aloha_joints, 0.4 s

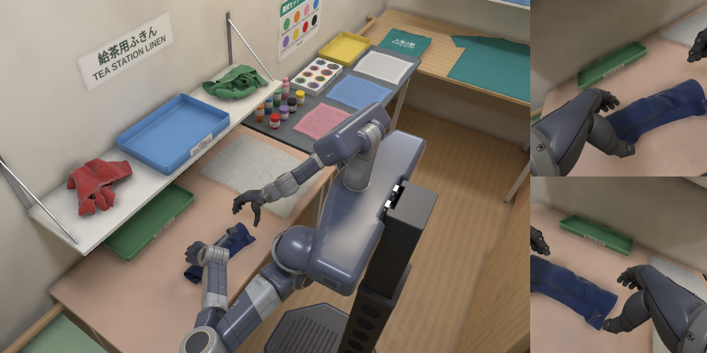R joints 39 56 -99 124 17 -85 93, 404 -29 102, 7 30 -95, 99 -11 4, 78, tips 15 0 124, 21 93 125, 4 93 125, -13 94 121, -28 95 107. L joints 73 83 -112 122 45 -43 66, 420 179 87, -3 -25 -97, -99 10 0, 82, tips 15 2 124, 21 -96 126, 4 -95 126, -13 -96 122, -28 -96 107. Torso joints 609. Base. Camera -138 729 1279, 36 -59 -72, -85 -52 0
[1.270, 1.441, -1.951, 2.129, 0.792, -0.758, 1.152, 0.85, 0.015, 0.002, 0.124, 0.021, -0.096, 0.126, 0.004, -0.095, 0.126, -0.013, -0.096, 0.122, -0.028, -0.096, 0.107, 0.688, 0.973, -1.730, 2.169, 0.301, -1.491, 1.625, 0.81, 0.015, 0.000, 0.124, 0.021, 0.093, 0.125, 0.004, 0.093, 0.125, -0.013, 0.094, 0.121, -0.028, 0.095, 0.107, 0.609, 0.000, 0.000, 0.000]

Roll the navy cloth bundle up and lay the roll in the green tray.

[1.234, 1.414, -1.954, 2.081, 0.801, -0.733, 1.143, 0.85, 0.015, 0.002, 0.124, 0.021, -0.096, 0.126, 0.004, -0.095, 0.126, -0.013, -0.095, 0.122, -0.028, -0.096, 0.106, 0.611, 0.952, -1.718, 2.080, 0.282, -1.456, 1.662, 0.81, 0.015, 0.000, 0.124, 0.021, 0.093, 0.125, 0.004, 0.094, 0.125, -0.013, 0.094, 0.121, -0.027, 0.094, 0.107, 0.609, 0.000, 0.000, 0.000]
